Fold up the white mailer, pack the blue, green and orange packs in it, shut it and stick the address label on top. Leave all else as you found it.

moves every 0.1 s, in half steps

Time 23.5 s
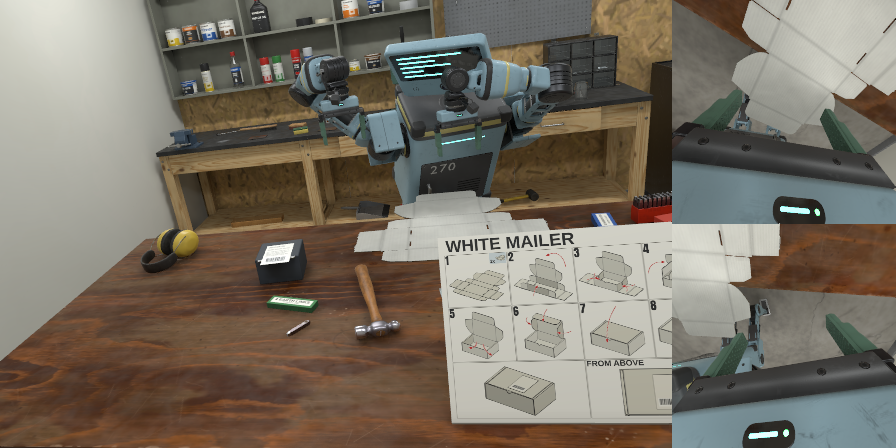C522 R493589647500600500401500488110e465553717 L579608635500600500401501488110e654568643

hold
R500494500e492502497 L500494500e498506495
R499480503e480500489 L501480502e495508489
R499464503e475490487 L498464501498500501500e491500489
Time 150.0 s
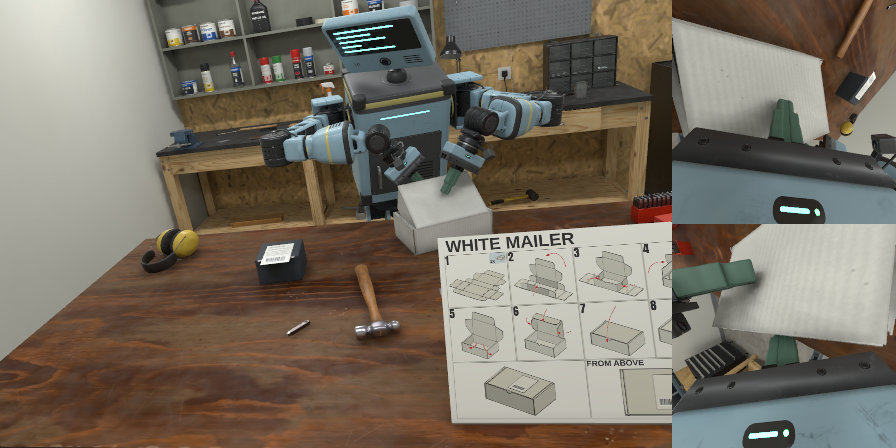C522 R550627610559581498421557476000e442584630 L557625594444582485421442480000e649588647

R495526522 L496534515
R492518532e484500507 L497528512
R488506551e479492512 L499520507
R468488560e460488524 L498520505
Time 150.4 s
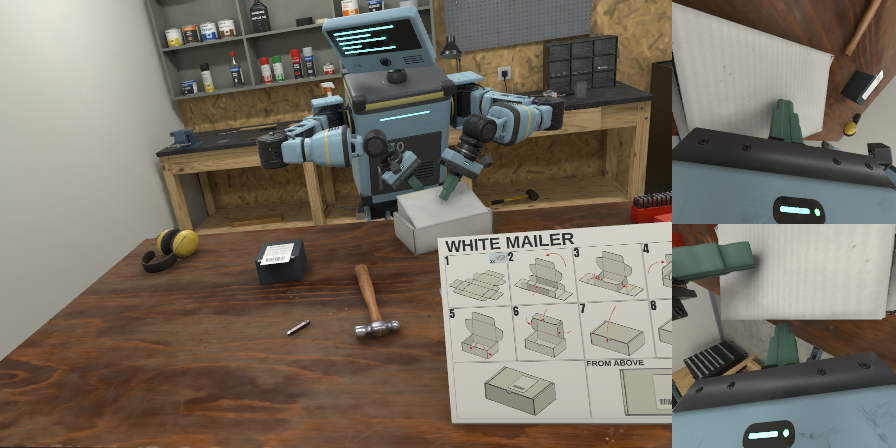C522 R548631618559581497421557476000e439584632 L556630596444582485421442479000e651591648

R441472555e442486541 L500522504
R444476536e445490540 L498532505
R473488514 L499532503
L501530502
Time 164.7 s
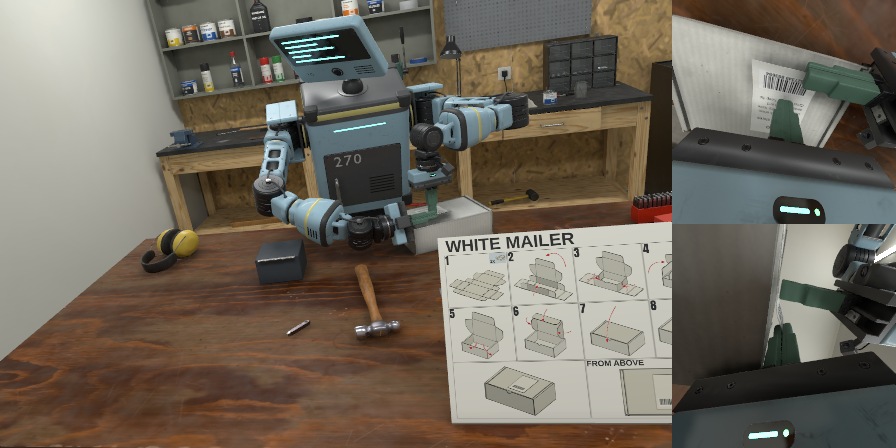C522 R549634580597500525490410542000e434612607 L548638592500600500403500477000e617581628

hold
R500500500502500499500
hold
hold
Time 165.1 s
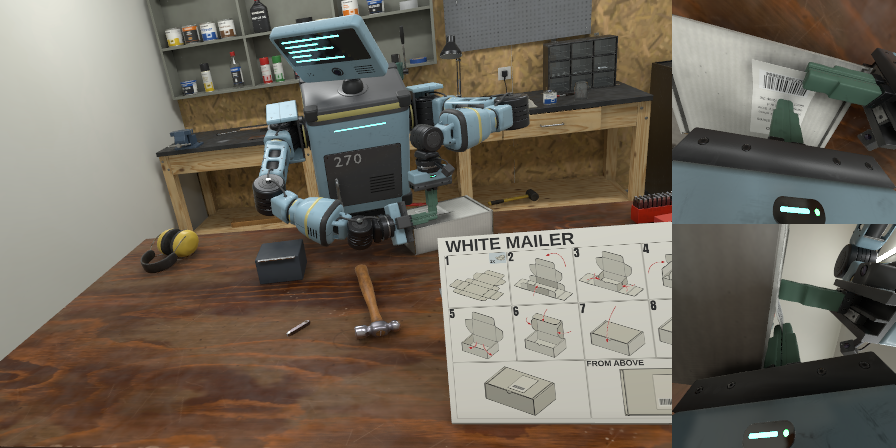C522 R550634580597502525491410542000e434611607 L548638592500600499403499477000e617581628

hold
L500506504
L498506514
L494506527
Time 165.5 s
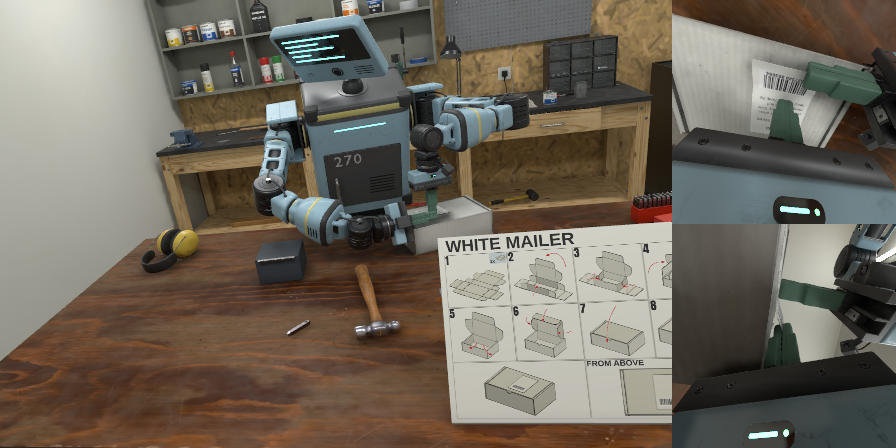C522 R549634580597502525491410542000e434611607 L548638593500600499403499477000e617581628

L494506536
L492506536
R501502497 L491504535
L492502532
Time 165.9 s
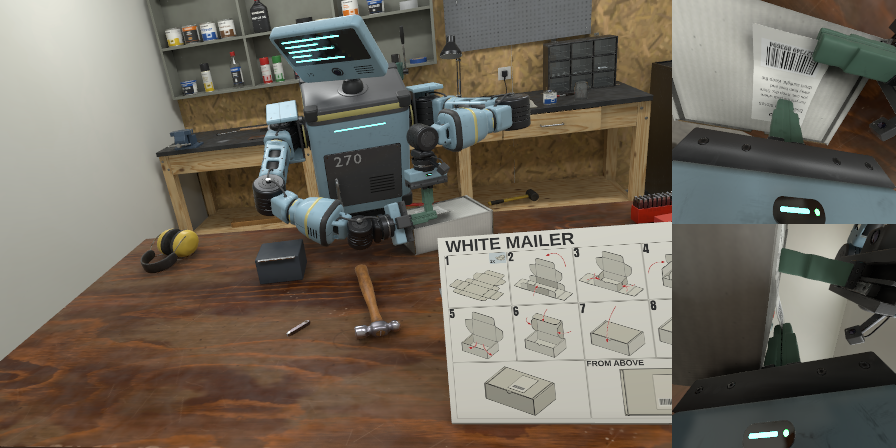C522 R549634580597501525490409541000e434611607 L546639600500600500403500477000e618582629

L493500529
L495500524
L497500512
R500502500499500498510 L499498503
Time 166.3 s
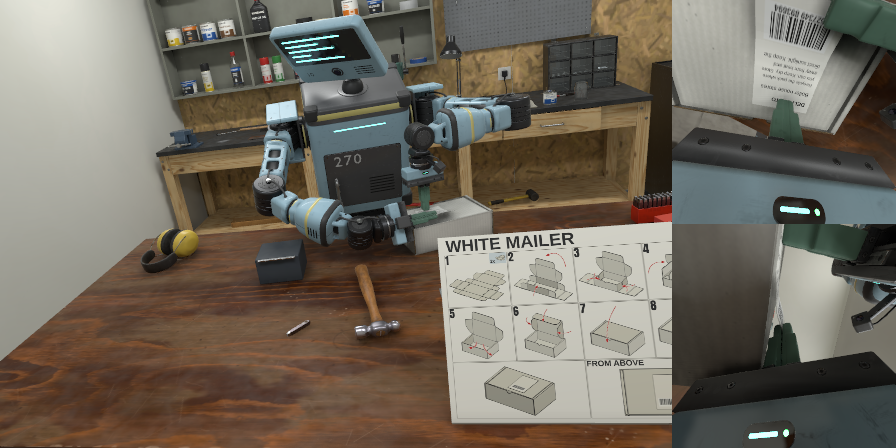C522 R550634580597501525490409541000e434611607 L545639605500600500403500477000e619582629

R500498500 L500486496
R500500496 L503472488
R504500485 L508472468
R506496473 L513480450
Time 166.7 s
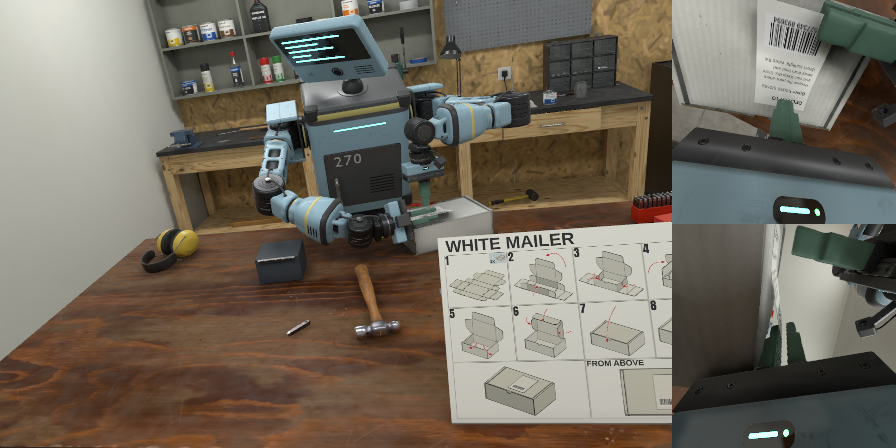C522 R550632579597501525490409541009e434611607 L546634603500600500403500477000e619580629

R507488466 L515492441e491490495
R505480463 L513498442
R489468455 L513506450
R469460450 L511516460
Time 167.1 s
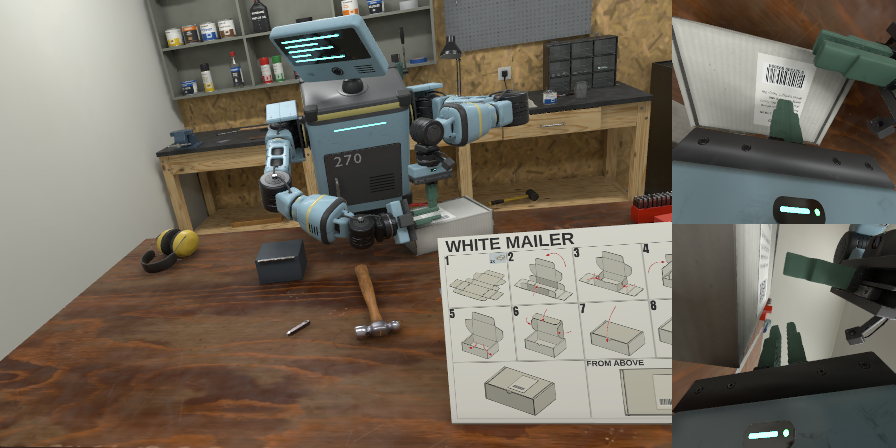C522 R551629573597500525490409541010e439608606 L548633592500600500403500477000e617579628

R448460453 L505526476
R435468463500500500540 L502530490
R425476470500500500540 L500520500
R423476475500500500540 L499504498
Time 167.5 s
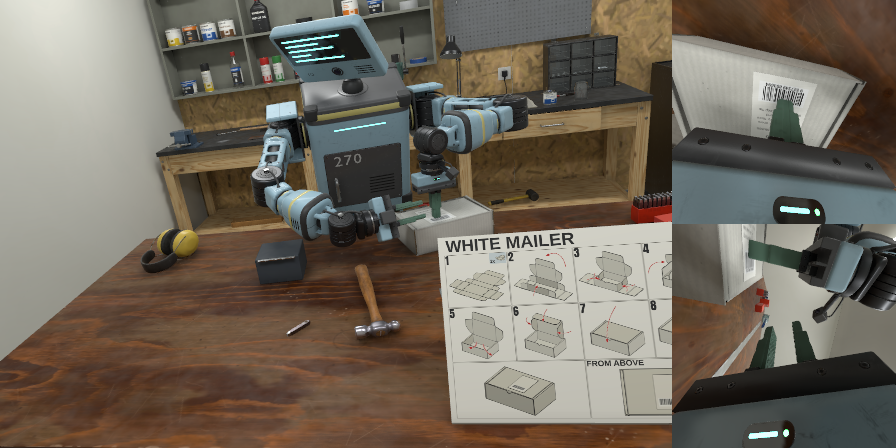C522 R537621562597500525490410541031e433603605 L550639587500600500403500477000e616582627

R422480478500500500540 L502488490
R427480480500500500540e461482502 L504478481
R455488487500500500540e478486499 L506494475
R485496496500500500535e493494499 L505518478
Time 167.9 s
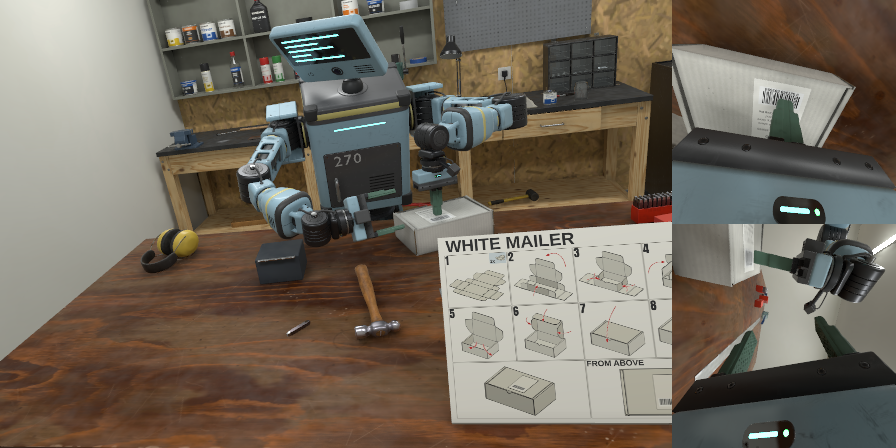C522 R523617558597501524490409541089e425600606 L550636584500600500403500477000e615581627

L507522486
hold
L501504497
hold
